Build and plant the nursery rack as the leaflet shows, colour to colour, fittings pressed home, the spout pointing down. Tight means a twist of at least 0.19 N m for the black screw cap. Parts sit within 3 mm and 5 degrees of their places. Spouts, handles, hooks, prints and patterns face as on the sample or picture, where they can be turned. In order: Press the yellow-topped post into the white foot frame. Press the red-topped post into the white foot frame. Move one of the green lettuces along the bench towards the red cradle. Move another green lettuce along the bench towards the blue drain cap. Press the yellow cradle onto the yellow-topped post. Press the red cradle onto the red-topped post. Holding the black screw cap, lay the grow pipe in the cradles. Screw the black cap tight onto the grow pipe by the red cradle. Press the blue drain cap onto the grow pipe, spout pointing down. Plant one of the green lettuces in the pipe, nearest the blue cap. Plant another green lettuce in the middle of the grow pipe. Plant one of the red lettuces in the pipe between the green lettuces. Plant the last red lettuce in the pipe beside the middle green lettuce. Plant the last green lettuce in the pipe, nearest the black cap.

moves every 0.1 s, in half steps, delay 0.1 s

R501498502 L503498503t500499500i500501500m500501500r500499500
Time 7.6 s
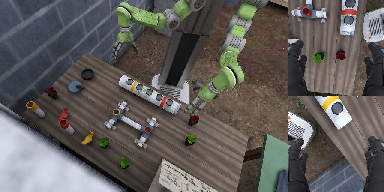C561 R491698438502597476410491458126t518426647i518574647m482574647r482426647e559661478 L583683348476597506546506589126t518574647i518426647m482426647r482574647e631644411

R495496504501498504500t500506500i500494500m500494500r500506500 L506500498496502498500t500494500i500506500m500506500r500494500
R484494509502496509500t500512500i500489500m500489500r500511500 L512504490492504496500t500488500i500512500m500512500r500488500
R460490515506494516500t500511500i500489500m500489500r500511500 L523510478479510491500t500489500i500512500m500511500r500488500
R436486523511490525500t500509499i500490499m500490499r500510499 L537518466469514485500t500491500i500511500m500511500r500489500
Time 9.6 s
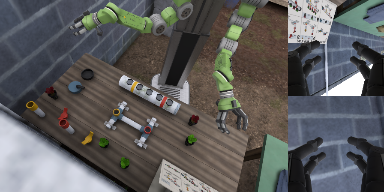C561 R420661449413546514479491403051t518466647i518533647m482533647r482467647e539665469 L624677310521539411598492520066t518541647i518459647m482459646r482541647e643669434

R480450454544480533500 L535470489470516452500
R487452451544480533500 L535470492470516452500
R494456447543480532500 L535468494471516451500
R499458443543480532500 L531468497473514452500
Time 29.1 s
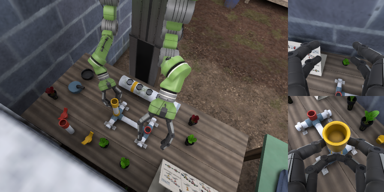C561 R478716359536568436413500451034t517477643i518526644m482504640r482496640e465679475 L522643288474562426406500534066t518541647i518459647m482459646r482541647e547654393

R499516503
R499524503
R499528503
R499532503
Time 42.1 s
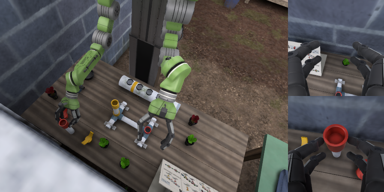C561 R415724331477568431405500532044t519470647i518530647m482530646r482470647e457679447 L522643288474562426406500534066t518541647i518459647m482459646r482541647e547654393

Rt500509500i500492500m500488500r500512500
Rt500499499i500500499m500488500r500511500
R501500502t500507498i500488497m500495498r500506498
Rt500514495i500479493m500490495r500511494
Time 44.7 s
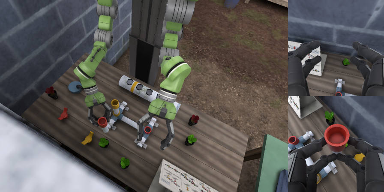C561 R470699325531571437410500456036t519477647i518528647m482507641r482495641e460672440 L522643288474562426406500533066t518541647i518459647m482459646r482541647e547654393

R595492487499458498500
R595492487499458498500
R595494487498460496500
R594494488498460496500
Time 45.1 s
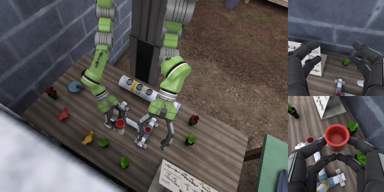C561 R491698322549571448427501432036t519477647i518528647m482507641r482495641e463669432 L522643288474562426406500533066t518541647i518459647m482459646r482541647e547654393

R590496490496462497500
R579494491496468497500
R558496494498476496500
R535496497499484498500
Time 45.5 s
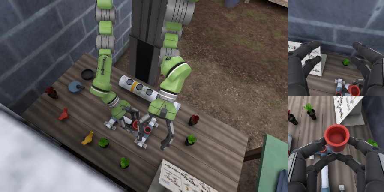C561 R509697320561569461446501416036t519477647i518528647m482507641r482495641e466665422 L522644288474562426406500533066t518541647i518459647m482459646r482541647e547654393

R514498501
hold
hold
hold
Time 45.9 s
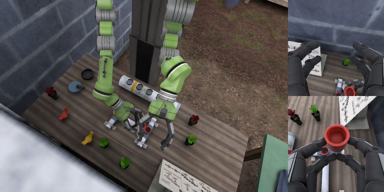C561 R512697319563568464450501413036t519477647i518528647m482507641r482495641e468663419 L522644288474562426406500534066t518541647i518459647m482459646r482541647e547654393

R499498503
hold
R503500505
R511504512
R523510522
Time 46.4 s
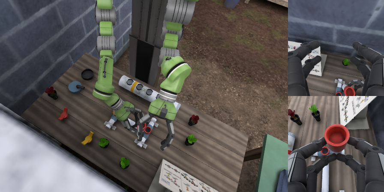C561 R513697320563568464450501413036t519477647i518528647m482507641r482495641e468663419 L522644288474562426406500534066t518541647i518459647m482459646r482541647e547654393

R534514529497500499500
R540516535
R543520538
R538524532
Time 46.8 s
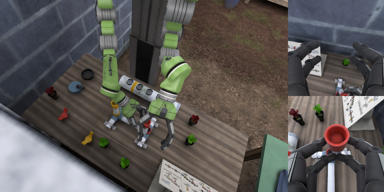C561 R520701325563568463450500413036t519477647i518528647m482507641r482495641e470666424 L522643288474562426406500534066t518541647i518459647m482459646r482541647e547654393

R527526524
R516524517
R507522508
R500520504
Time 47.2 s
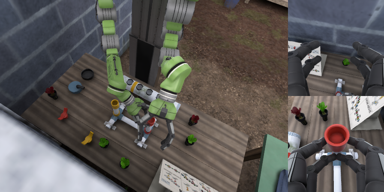C561 R526705329564568463450500413036t519477647i518528647m482507641r482495641e472669428 L523643288474562426406500534066t518541647i518459647m482459646r482541647e547654393

R499516503
R499512503
R499512503
R499506503
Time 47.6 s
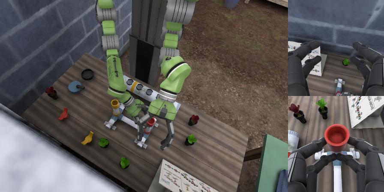C561 R526710330564568463450500413036t519477647i518528647m482507641r482495641e472670429 L522644288474562426406500534066t518541647i518459647m482459646r482541647e547654393

R499502503
hold
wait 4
R497496504
Re499508503
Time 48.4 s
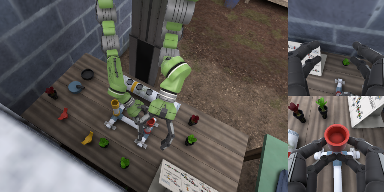C561 R526711330564568463450500413036t519477647i518528647m482507641r482495641e472671429 L522644288474562426406500534066t518541647i518459647m482459646r482541647e547654393

hold
hold
R500504504
R500510504
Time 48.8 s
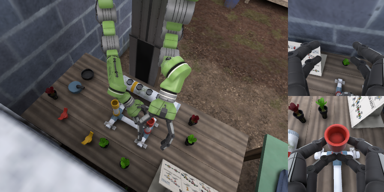C561 R526711330564568463450500413036t519477647i518528647m482507641r482495641e472671429 L522644288474562426406500534066t518541647i518459647m482459646r482541647e547654393

R499516503
R499514503t500514495i500478493m500495498r500504498
R499508503t500505499i500492499m500498500r500502500
Rt500499500i500501500m500501500r500499500
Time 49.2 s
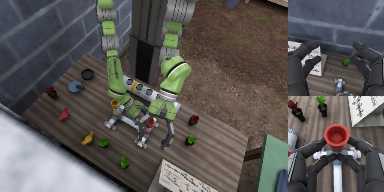C561 R526714330564568463450500413036t519476647i518528647m482507641r482495641e472672429 L522644288474562426406500534066t518541647i518459647m482459646r482541647e547654393

Rt500499500i500501500m500501500r500499500
Rt500498500i500501500m500502500r500498500
Rt500498500i500502500m500502500r500498500
Rt500495499i500505499m500509501r500491501
Rt500494499i500507499m500517503r500482503
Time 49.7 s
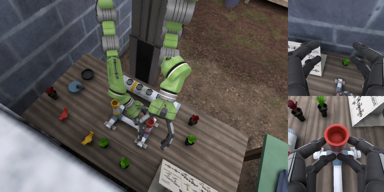C561 R526714330564568463450500413041t519474647i518531648m482509642r482493642e472672429 L522643288474562426406500534066t518541647i518459647m482459646r482541647e547654393

Rt500497499i500504499m500517504r500481504
Rt500499500i500499500m500513504r500485504
Ri500496500m500507502
R499486503i500495500m500504501r500496501
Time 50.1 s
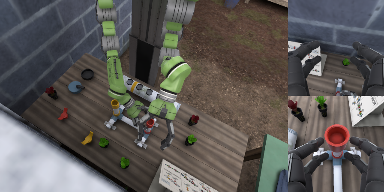C561 R526714330564568463450500413052t519469646i518536647m482525645r482476645e472672429 L522644288474562426406500534066t518541647i518459647m482459646r482541647e547654393

R499472503r500498500
R499456503500500504500
R501448502505500509500t500503500i500497500m500497500r500503500
R505444497511500517500t500505500i500495500m500495500r500505500
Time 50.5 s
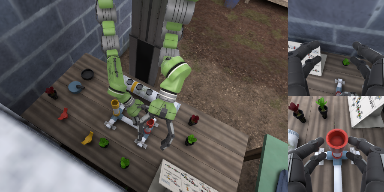C561 R526710330563568463450500413047t519469647i518531647m482530647r482470646e472671429 L522644288474562426406500534066t518541647i518459647m482459646r482541647e547654393

R509446495515500524500t500505500i500495500m500495500
R510450493514500526500t500505500i500495500m500495500r500505500
R512458493513500525500t500505500i500495500m500495500r500505500
R518470490512500518500t500505500i500495500m500495500r500505500
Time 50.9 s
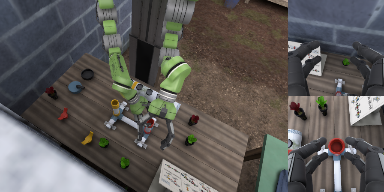C561 R527699329552580470450500413036t519474647i518526647m482525647r482475646e476662422 L522644288474562426406500533066t518541647i518459647m482459646r482541647e547654393

R524484489510500515500t500505500i500495500m500495500r500505500
R522498490506500511500t500505500i500495500m500495500r500505500
R517506493504500507500t500505500i500495500m500495500r500505500
R510512497t500505500i500495500m500495500r500505500
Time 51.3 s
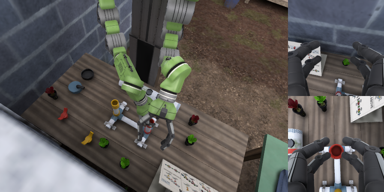C561 R531695326543587476450500413025t519480647i518521647m482520647r482480646e482654414 L522644288474562426406500533066t518541647i518459647m482459646r482541647e547654393

R504514500t500505500i500495500m500495500r500505500
R501518502t500505500i500495500m500495500r500505500
R499516503498500501500t500505500i500494500m500495500r500505500
R499518503t500505500i500494500m500495500r500505500
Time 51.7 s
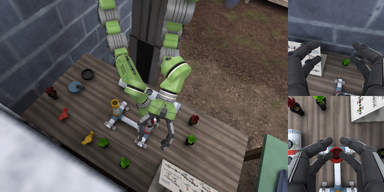C561 R533699325541588477450501413012t519487647i518515647m482513647r482486646e483654413 L522644288474562426406500534066t518541647i518459647m482459646r482541647e547654393

R501522502t500505500i500494500m500495500r500505500
R501526502t500505500i500494500m500495500r500505500
R500530504t500504500i500495500m500496501r500504501
R498536505t500503499i500495498m500497499r500503499
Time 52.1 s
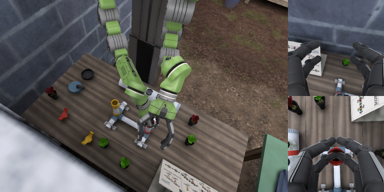C561 R533702325541588476450499413000t519493647i518508647m482506646r482494646e483655413 L522643288474562426406500534066t518541647i518459647m482459646r482541647e547654393

R498542505t500509496i500487494m500490495r500510495
R497544506t500505498i500492497m500496498r500504498
Ri500493497
Ri500494497m500498499r500503499
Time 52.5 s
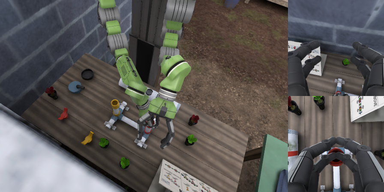C561 R533702324541588475450499414000t519495647i518506647m482505646r482495645e483655412 L522643289474562426406500534066t518541647i518459647m482459646r482541647e547654393

Rr500503499
Rt500504498m500499499r500502499
R499528507r500501499
R497512506m500500499
R491478509502502499500t500503498i500494498m500501500
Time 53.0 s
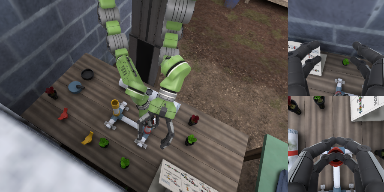C561 R533703325540588475450499414000t519495647i518507647m482505644r482494645e483655412 L522643288474562426406500534066t518541647i518459647m482459646r482541647e547654393

R480444513502506499500i500495498r500499500 L498500501
R450428520496516500500t500495499i500503499m500507501r500493501 L493506504
R419438530494528501500t500482500i500517500m500520502r500479502 L485520506500498500500
R401450535492536502500t500474501i500526501m500528502r500472502 L474548503500496500500
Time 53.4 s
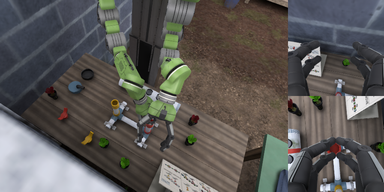C561 R526693327537588472443498418000t519491646i518508646m482510645r482490645e481654416 L522645287474562426406500533066t518541647i518459647m482459646r482541647e547654393

R399454532491536500500t500478501i500524501 L467572497497494499500
R397458528491538500500t500488500i500514500r500488500 L459592492497494499500
R398458526491538500500m500504499r500496499 L457602492500492500500
R399458527491538500500r500500499 L458606493500492500500
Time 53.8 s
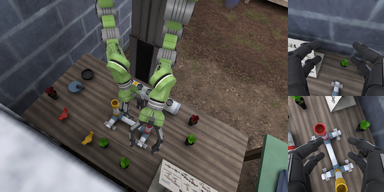C561 R505683333528586457423493436050t519467647i518533647m482535647r482465647e473658428 L515661286477562425404500530066t518541647i518459647m482459646r482541647e546660397

R398458530490538499500m500499500r500501500 L459604500500492500500
R397458533487536498500 L463604507500492500500
R397456533487536498500 L465604515498492501500
R396456531486536496500t500501500r500501500 L470606525498492501500
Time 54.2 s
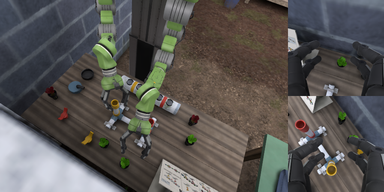C561 R486676337518582446411491456052t519466647i518534647m482534647r482466647e468661439 L507681285481562424403500524066t518541647i518459647m482459646r482541647e544667401

R398456530486536494500i500499500 L476604531498494501500
R398458530483536493500m500499500r500501500 L479606536498494501500
R400460529483534493500 L483604541498494501500
R400458529483534493500 L487596543497494499500
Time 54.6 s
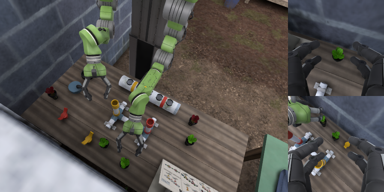C561 R462666343505574433402492484051t519467647i518533647m482534647r482466647e464662449 L501706291485561423402500519066t518541647i518459647m482459646r482541647e545673408

R402458528483532493500 L490584540497494499500
R408462527483530493500 L492560532498496501500
R419466523485526492500 L495536521
R442476518488520495500 L499516510
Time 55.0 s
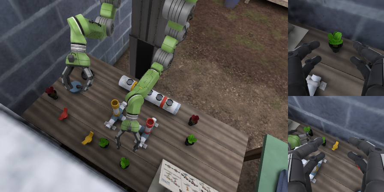C561 R442657349493565424400497506050t519467647i518533647m482533647r482467647e461663455 L499721298488560421401500515066t518541647i518459647m482459646r482541647e547678413

R465484512492512498500 L500506504
R485492506496506500500
hold
hold
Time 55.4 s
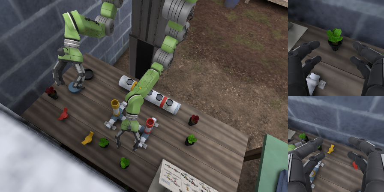C561 R435654350489561422401500514050t519467647i518533647m482533647r482467647e461663457 L499723299488560421401500515066t518541647i518459647m482459646r482541647e547678414

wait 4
R501500502
hold
hold
R502500504
hold
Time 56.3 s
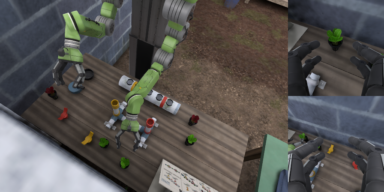C561 R435655350489561422401500514050t519467647i518533647m482533647r482467647e461663457 L499723299488560421401500515066t518541647i518459647m482459646r482541647e547678414

L500502496502498499500
L499510485504498500500
L497522470511500499500
L495534453517500498500
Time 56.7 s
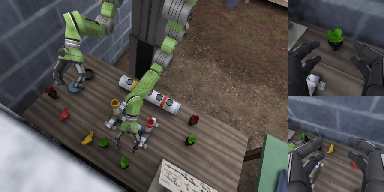C561 R435655350489561422401500514050t519467647i518533647m482533647r482467647e461663457 L499725297489562423401500514066t518541647i518459647m482459646r482541647e546678412

L494540442519500497500t500499500i500501500m500501500r500499500
L492540443520500498500
L492536447519500497500
L493530454515500499500
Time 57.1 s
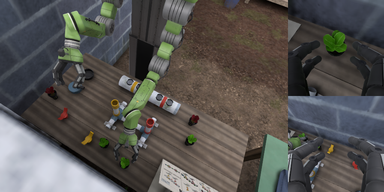C561 R435655350489561422401500514050t519467647i518533647m482533647r482467647e461663457 L498733287490571430401500514065t518541647i518459647m482460646r482541647e539676398

L496524463509500500500t500498500i500503500m500503500r500497500
L498518476504500500500t500494499i500508499m500508499r500492499
L498508488t500498500i500502500m500502500r500498500
L500502496i500499500m500499500r500501500
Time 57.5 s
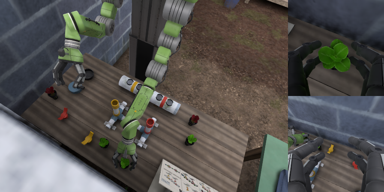C561 R435655350489561422401500514050t519467647i518533647m482533647r482467647e461663457 L496739278491577436401500514057t518537646i518464646m482464646r482536646e535672386

Lt500502500
Lt500501500
Lt500495500i500505500m500505500r500495500
Lt500495500i500505500r500495500
Lt500495500i500505500r500495500
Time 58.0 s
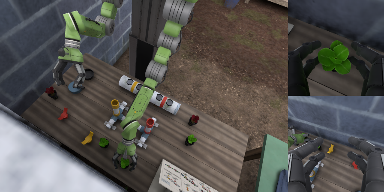C561 R435655350489561422401500514050t519467647i518533647m482533647r482467647e461663457 L496739278491577436401500514058t518537647i518463647m482463646r482537647e534672385

Lt500496500i500505500m500504500r500495500
Lt500496499i500505499m500505499r500495499
Lt500498500i500502500m500501500r500498500
Lt500498500i500503500m500503500r500497500
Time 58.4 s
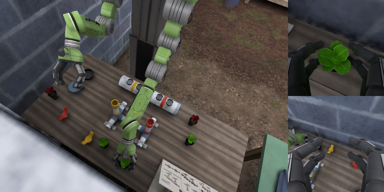C561 R435655350489561422401500514050t519467647i518533647m482533647r482467647e461663457 L496739278491577436401500514046t518531646i518469646m482468646r482532646e534672385

Lt500495500i500507499m500508499r500492499
Lt500501500i500499500m500502500r500499500
Lt500502500i500498500r500499500
Li500496501
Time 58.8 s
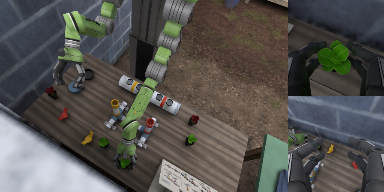C561 R435655350489561422401500514050t519467647i518533647m482533647r482467647e461663457 L496739278491577436401500514038t518528646i518474646m482469646r482531647e534672385

hold
Lm500502500
L501492502
L501482502m500503501r500497500
L495462507500504500500
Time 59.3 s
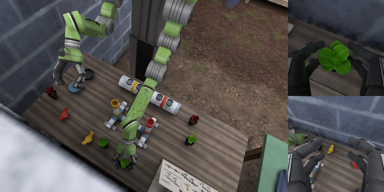C561 R435655350489561422401500514050t519467647i518533647m482533647r482467647e461663457 L496739278491577436401500514045t518530646i518470647m482468647r482532647e534672385

L490440519502508499500
L479428536502516499500m500504499r500497499
L468430558502524499500
L459434572504532498500r500496499
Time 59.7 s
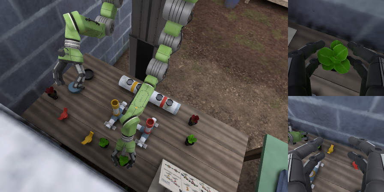C561 R435655350489561422401500514050t519467647i518533647m482533647r482467647e461663457 L494728281487577437402500520045t518530646i518470647m482469648r482531647e536671389

L457436576504534498500
L452438576502534499500m500504499
L449446578502536499500
L445458580502538499500r500495499
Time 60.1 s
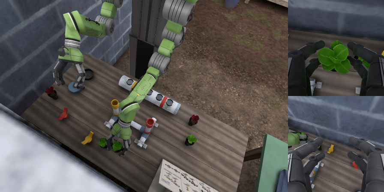C561 R435655350489561422401500514050t519467647i518533647m482533647r482467647e461663457 L485715296474578443409501542045t518530646i518470647m482469647r482531647e539670399

L440474578502538499500m500504499
L435492578501538502500
L432506576501538502500r500495499
L429518575501538502500
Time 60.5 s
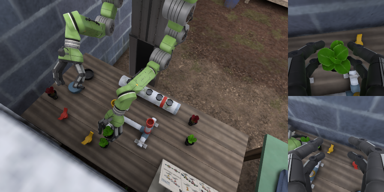C561 R435655350489561422401500514050t519467647i518533647m482533647r482467647e461663457 L472709312461578452424501564045t518530646i518470647m482469647r482531647e541670406

L428524573501538502500
L428528573501538502500m500505498r500494499
L428530573501536502500
L428530573502536504500
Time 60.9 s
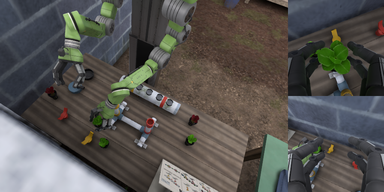C561 R435655350489561422401500514050t519467647i518533647m482533647r482467647e461663457 L457714328449578464444501583045t518530646i518470647m482469647r482531646e540671408

L428530573500536504500m500505499
L432526568499536503500
L438526563499532503500
L451520549499526503500
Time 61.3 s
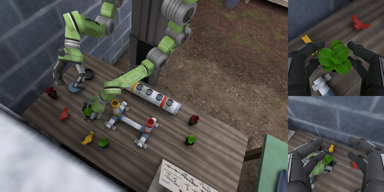C561 R435655350489561422401500514050t519467647i518533647m482533647r482467647e461663457 L441720343440577478466500594045t518530646i518470647m482469646r482531646e536672408

L466514534501518502500m500506500
L483506518501510502500r500493499
L496502509
L502500504
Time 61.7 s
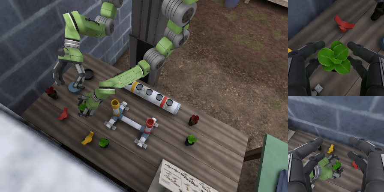C561 R435655350489561422401500514050t519467647i518533647m482533647r482467647e461663457 L433724351437577487480500598045t518530646i518470647m482469647r482531646e533673407

hold
hold
Lm500507499
Lr500494500
L502498499
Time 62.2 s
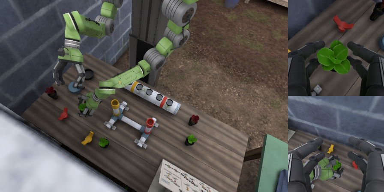C561 R435655350489561422401500514050t519467647i518533647m482533647r482467647e461663457 L433724351437576487480500598045t518530646i518470647m482469647r482530647e533673407

Lm500507499
L503498501r500493499
hold
Lr500493498
hold
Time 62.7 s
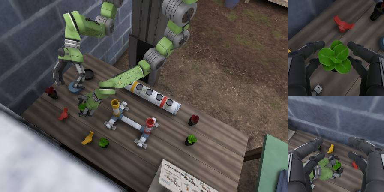C561 R435655350489561422401500514050t519467647i518533647m482533647r482467647e461663457 L433724351437576487480500598045t518530646i518470647m482469647r482531647e533673407

L501506502m500507498
L503516501r500493498
L503528501499500503500m500508498
L503534501
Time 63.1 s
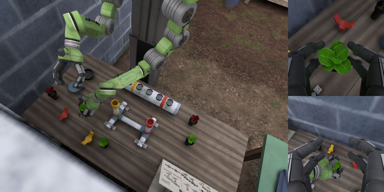C561 R435655350489561422401500514050t519467647i518533647m482533647r482467647e461663457 L433725351437577487480500598045t518530646i518470647m482469647r482531647e533673407

L502540504
L501536502
L501526502r500492499
L503514501t500503500i500497500m500504499r500496499
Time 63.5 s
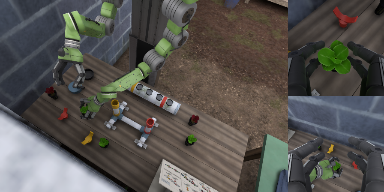C561 R435655350489561422401500514050t519467647i518533647m482533647r482467647e461663457 L433734351436576487480500598045t518530646i518470647m482469646r482531647e533675407

L503508501t500508500i500492500m500499499r500501499
Lm500497500r500502499
L501498502i500495500m500496500r500503499
Lm500496500r500504500
